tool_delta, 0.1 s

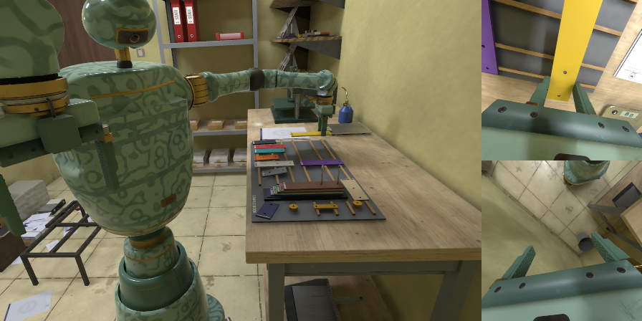R -232 180 312, 0 100 0, 56 0 83, 110. L 334 376 1152, 0 100 1, 3 -1 100, 44. Base. Camera 463, -2 40 92, 100 5 0

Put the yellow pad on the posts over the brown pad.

R500500500 L505467467500501500491 B500500500
